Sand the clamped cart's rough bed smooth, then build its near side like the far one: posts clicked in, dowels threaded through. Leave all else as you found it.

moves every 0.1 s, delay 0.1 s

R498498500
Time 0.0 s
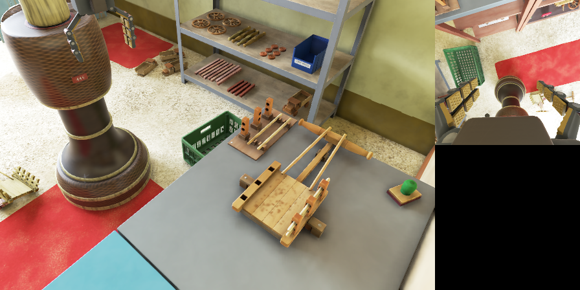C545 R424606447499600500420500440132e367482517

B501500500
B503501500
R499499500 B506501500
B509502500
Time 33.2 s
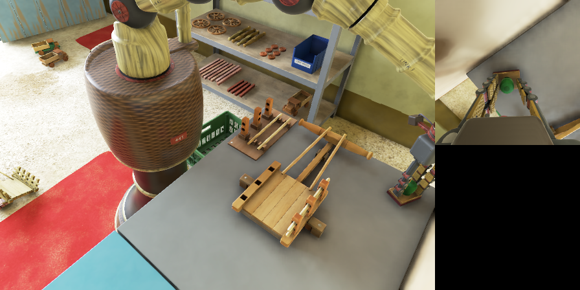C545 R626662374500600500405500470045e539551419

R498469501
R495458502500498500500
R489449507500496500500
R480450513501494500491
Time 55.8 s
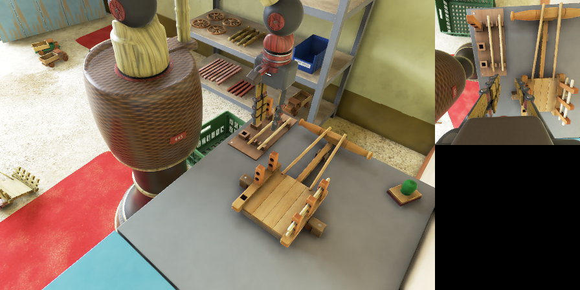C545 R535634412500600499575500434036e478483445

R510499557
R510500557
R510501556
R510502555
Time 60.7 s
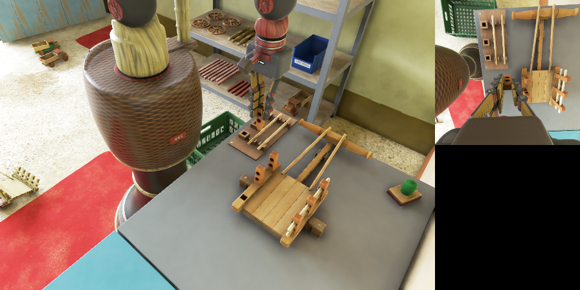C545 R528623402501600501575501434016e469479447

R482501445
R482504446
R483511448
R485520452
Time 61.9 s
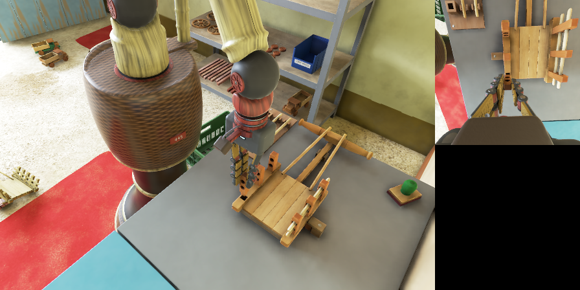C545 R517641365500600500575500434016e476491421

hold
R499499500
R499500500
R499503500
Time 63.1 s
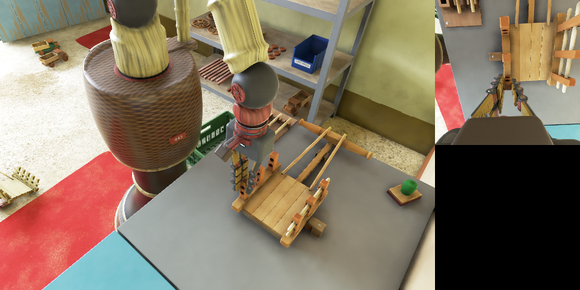C545 R517647365500600500575500434016e479495418

hold
hold
R499504500
R498506501
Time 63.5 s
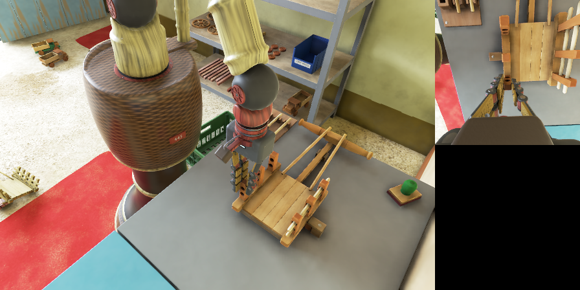C545 R517647365500600500575500434016e479495417

R498508501
R498511501
R498513502
R498515502
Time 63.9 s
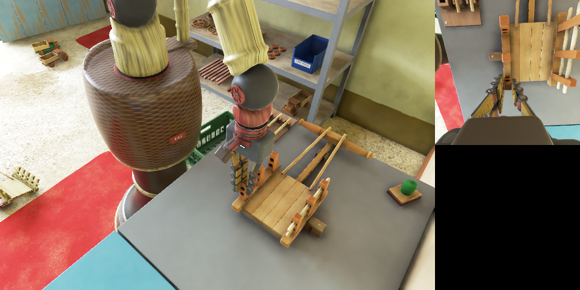C545 R517647365500600500575500434016e480495417

hold
hold
R498510501
R498506501
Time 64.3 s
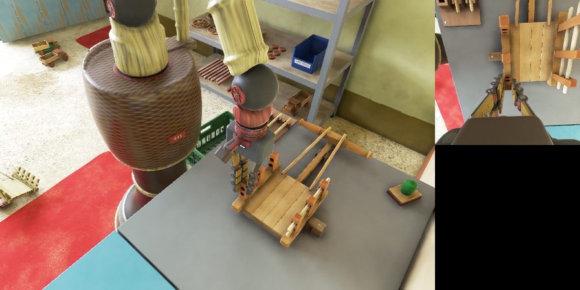C545 R517647365500600499575500434016e480496417

R498502500
R499499500
R499498500
hold
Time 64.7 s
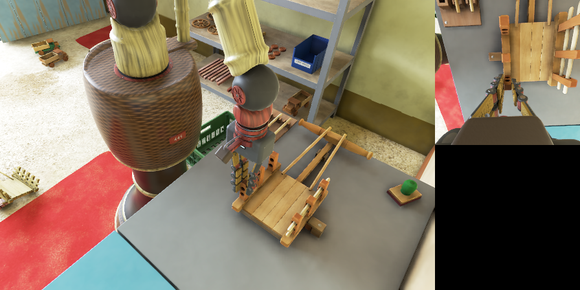C545 R517647365500600500575500434016e479495417

hold
R499499500500500500511
R499500500500500500517
hold
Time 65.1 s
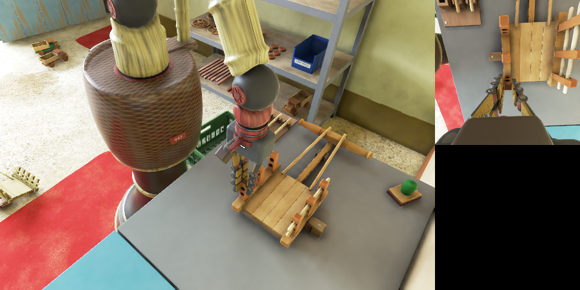C545 R517647365500600500575500434016e479495417

hold
hold
hold
hold
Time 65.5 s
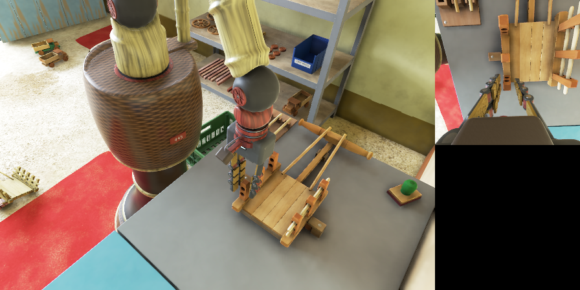C545 R517648364500600500575500434033e480495417

R498497500
R499492500
R499484501
R501472506501500499500
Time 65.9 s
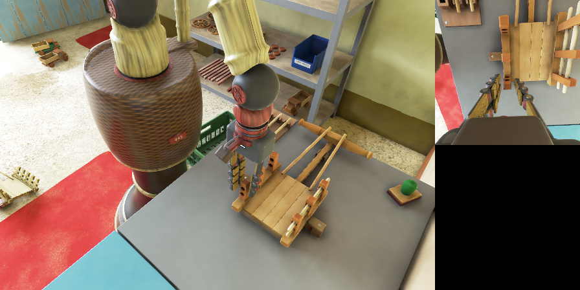C545 R517646364500600500575500434033e479495418

R504464514501500499491
R510470530502500498500
R516483546503500498500
R520494555504500498500
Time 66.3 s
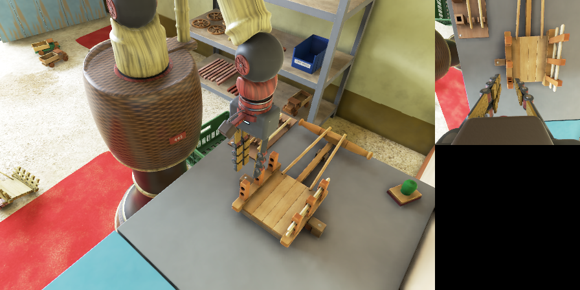C545 R520635372502600501575499434033e475488426

R522498556504500497500
R521499556504500497500
R520500556504500497500
R520502555504500497500
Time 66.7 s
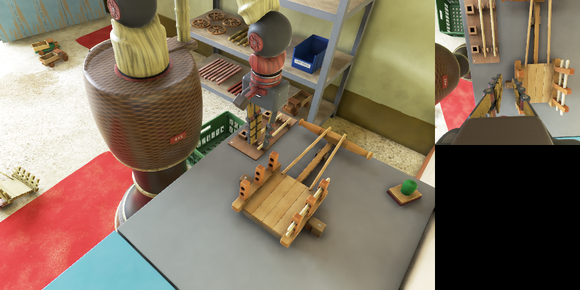C545 R529634395504600505575500434024e476485436

R520507555504500496500
R518518550504500496500
R516529544504500497500
R510539531504500497500e531520491
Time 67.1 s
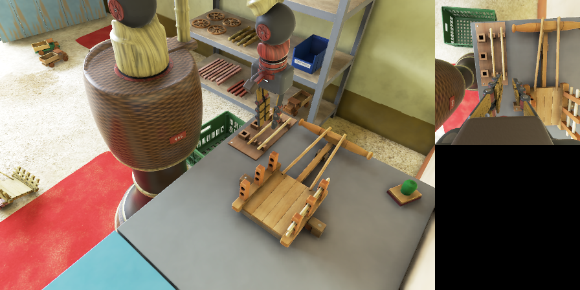C545 R537639415508599509575499434024e478485443

R506542519504500497500e531523486
R501535508
R499524503
R499510500
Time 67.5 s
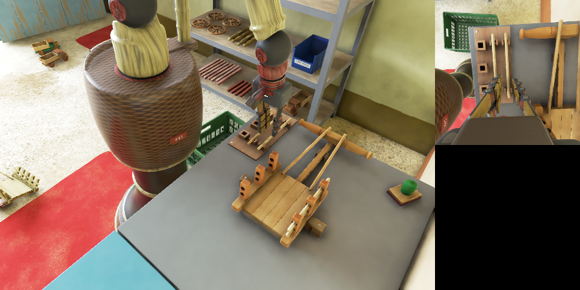C545 R540654422510599513575501434024e489493440

hold
hold
hold
hold
R498502500
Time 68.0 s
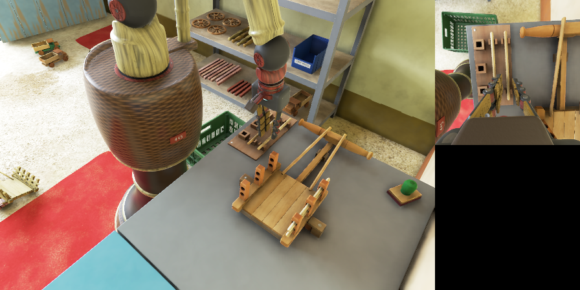C545 R540656422511599513575500434024e491494439

R498506500
R498511500
R499514500500499499500
R499513500
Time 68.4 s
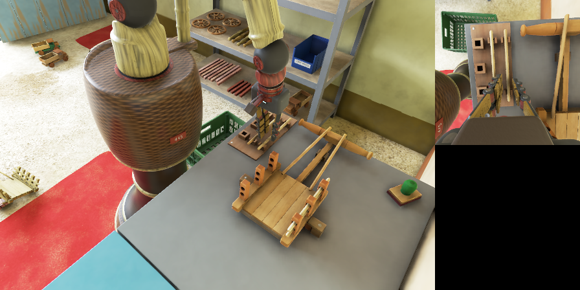C545 R540659422511599513575500434024e492496438

R498509500
hold
R499500500
hold
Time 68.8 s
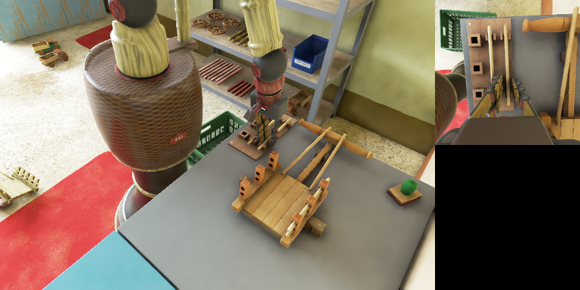C545 R540663422512598513575500434024e494500436

R499499501500500500476
hold
hold
hold
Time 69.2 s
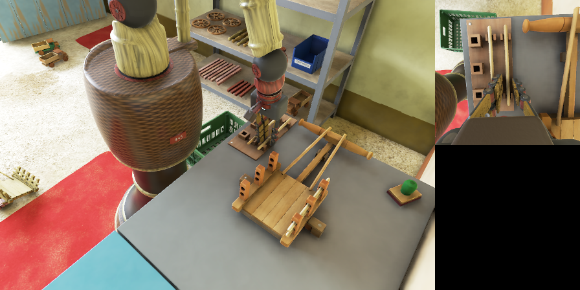C545 R540663422511598513575500434024e494500436

hold
hold
hold
hold
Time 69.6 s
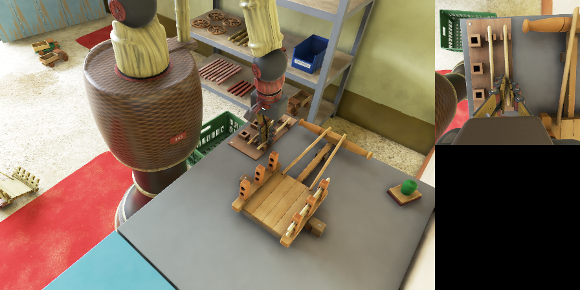C545 R540663422511598513575500434007e494500436

hold
hold
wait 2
R498492500
R497485498
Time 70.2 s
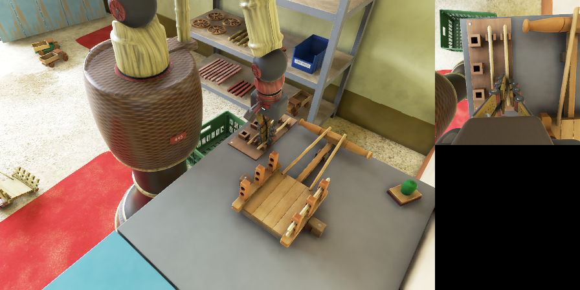C545 R540663422511598513575500434006e494500436

R492478490
R484478481
R475483467
R467492459
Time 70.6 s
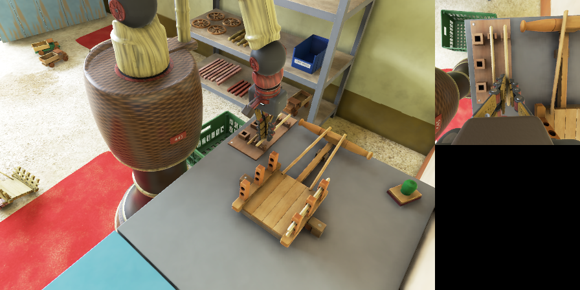C545 R537656419512598513575499434006e489495437

R464496453
R463497453
R463497453
R463498454
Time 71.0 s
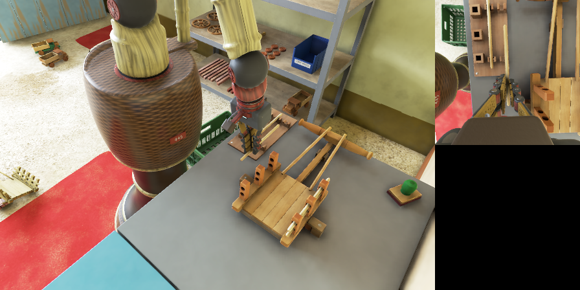C545 R524654401513598514575500434006e480494429

R463498453
R464497452
R463497453
R463497453
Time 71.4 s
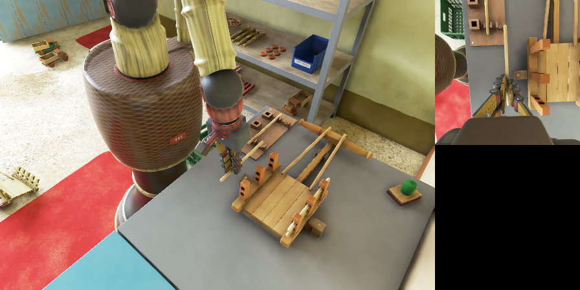C545 R510653382512598514575500434006e472496419

R464497452
R464497452
R465498452500501501500
R466498451
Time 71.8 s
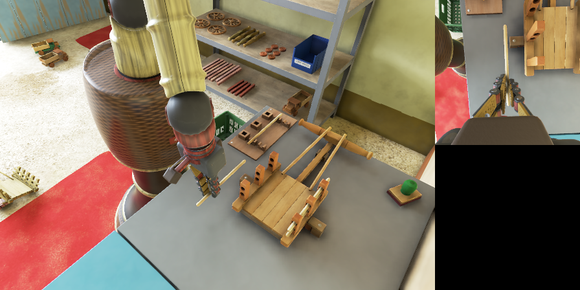C545 R496652363513598514575500434006e465498410

R470498449
R477498449
R495499455
R513500465
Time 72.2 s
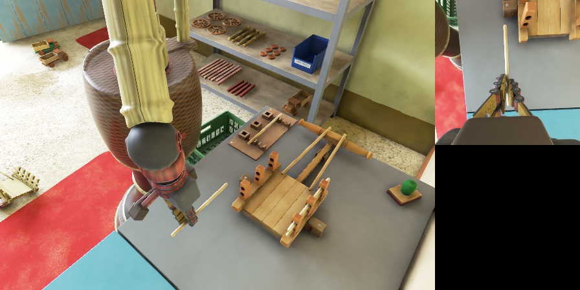C545 R483652343512598514575500434006e459504399

R520500483
R518499498
R509498505
hold
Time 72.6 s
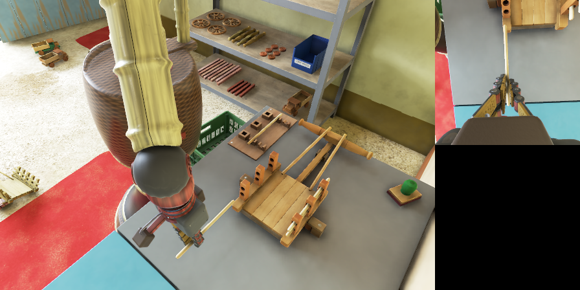C545 R489653334511598514575501434006e462508394

hold
hold
hold
hold
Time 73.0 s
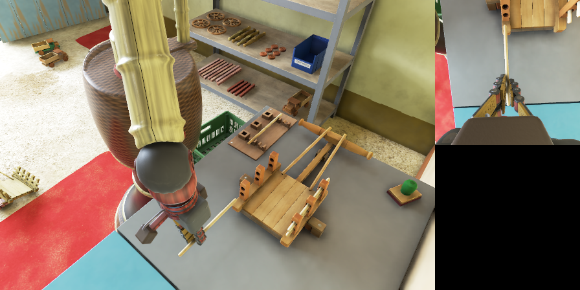C545 R489653334512598514575500434006e463508395

hold
R502498502
R502498502
hold
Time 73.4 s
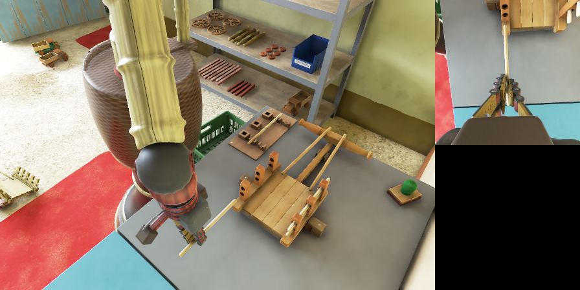C545 R490653334512598514575500434006e463508395

hold
R503498504
R505498507
R507498509
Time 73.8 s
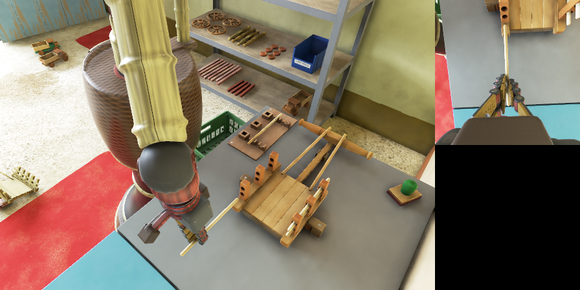C545 R491653335512598514575500434006e463507395

R506498509
R506498509
R506498508
R507498509
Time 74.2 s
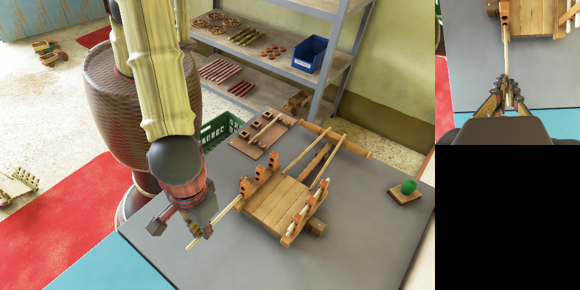C545 R493652338512598514575500434006e464506397

R508499510
R509499512
R510499513
R511498514
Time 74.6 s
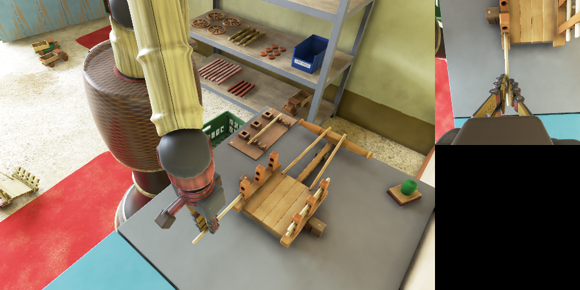C545 R497653342512598514575500434006e466506398

R511498514
R511498513
R510498513
R511499514
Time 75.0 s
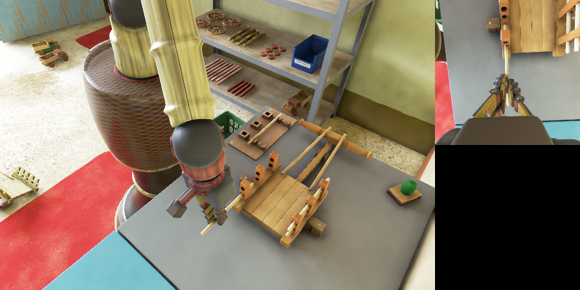C545 R501652347512598513575500434006e468504401

R511498514
R510498514
R510498513
R510499513
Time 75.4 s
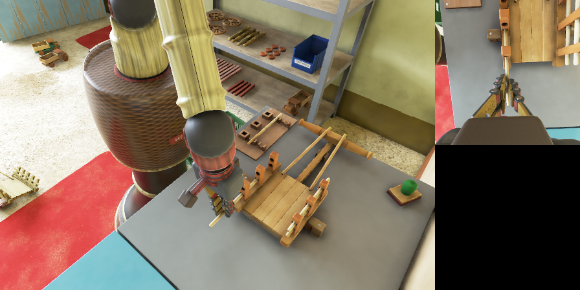C545 R506652352511598513575500434006e471503404

R510499513
R510499512
R508498511
R504498507
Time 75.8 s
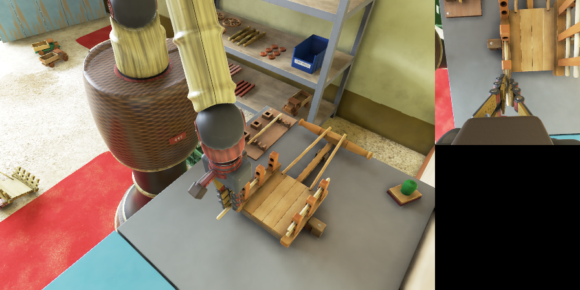C545 R510653357511598514575500434006e473502406

hold
hold
hold
hold
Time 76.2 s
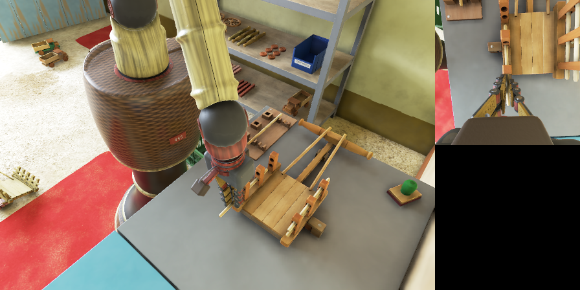C545 R511652358512598514575500434006e473502407

hold
R498499500
hold
hold
hold
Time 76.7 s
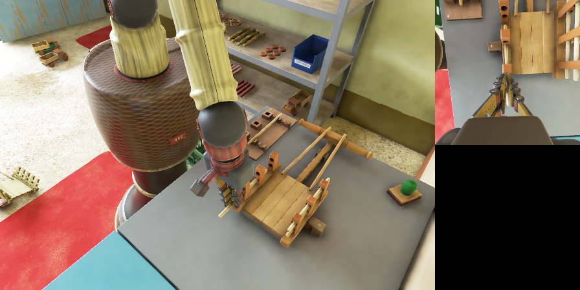C545 R511653358512598514575500434006e473502407

R499499501499500500514
hold
hold
hold
hold
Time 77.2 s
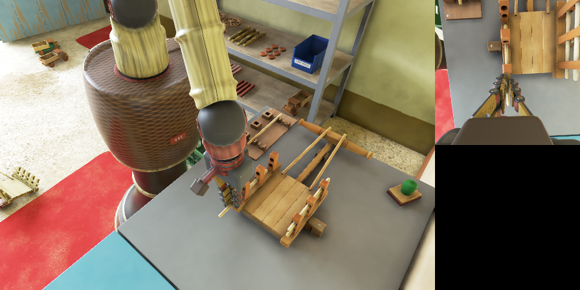C545 R510653358512598513575500433010e473502407

hold
hold
hold
R499495500
R499489500
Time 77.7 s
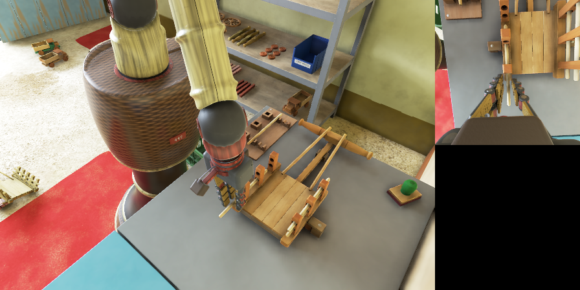C545 R510653358512598513575500434020e473502407

R500478502
R501465505
R504458514500500500504
R507458528
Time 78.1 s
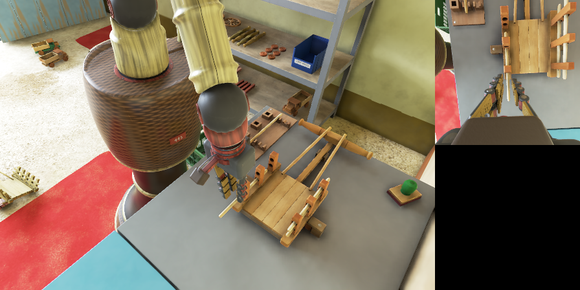C545 R511643358512598512575499433020e471497412

R511467540
R515478548
R517490553
R517496554
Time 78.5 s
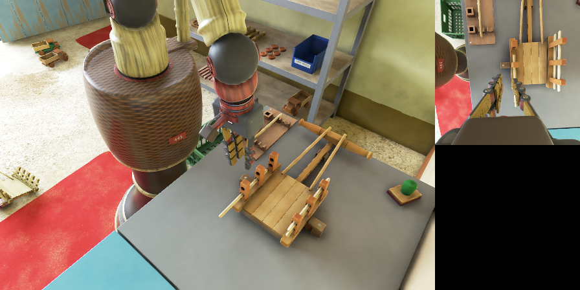C545 R516631375512599512575499433024e468488426

R517498554
R516499554
R516499555
R516500555
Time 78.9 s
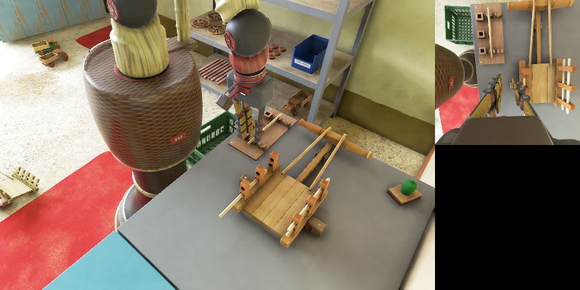C545 R523631396511599512575500433024e468484438

R516503554
R515510552
R514520547
R512532540
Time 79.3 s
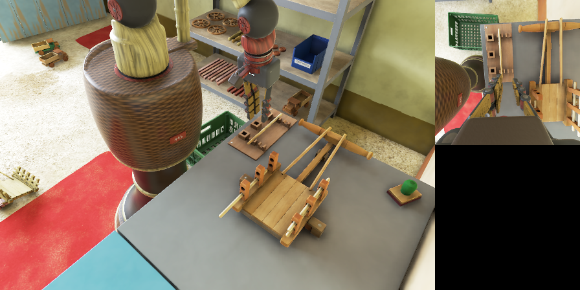C545 R530634417511599512575499433024e469483447

R508541529
R504545517
R501539508
R499527502
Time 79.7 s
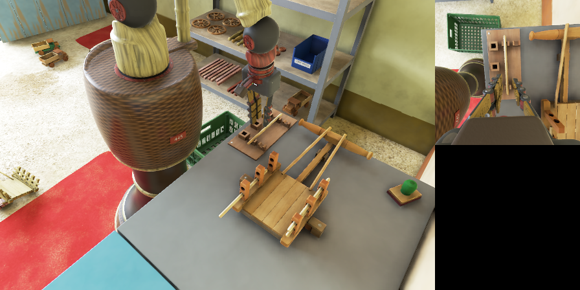C545 R533650428511599513575500434024e480489446

R499514500
hold
hold
R499499500
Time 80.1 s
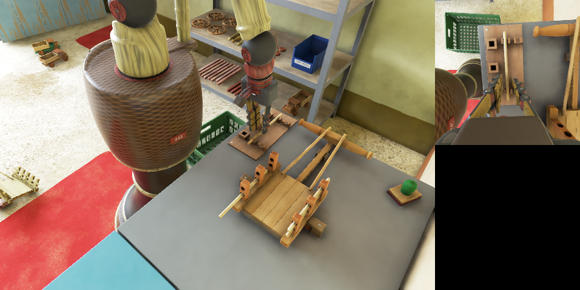C545 R533656428511599513575500434024e484494443

hold
hold
hold
R498502501
R498506501
